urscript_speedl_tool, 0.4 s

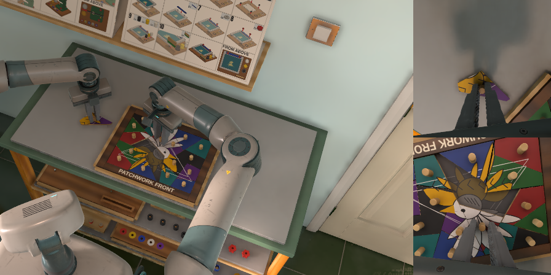R -17 1406 916, -1 100 0, -76 0 65, 23. L -255 1415 993, 0 100 -1, 90 1 44, 12. Base. Camera 1451, 8 83 55, 100 -10 0

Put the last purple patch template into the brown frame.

speedl(in_tool([0.018, -0.052, -0.084, 0.00, 0.05, 0.35]), a=5) # right
rq_move(182) # right
speedl(in_tool([-0.038, 0.016, -0.086, 0.00, 0.00, 0.20]), a=5) # left
rq_move(255) # left
set_base([0.000, 0.000, 0.000])
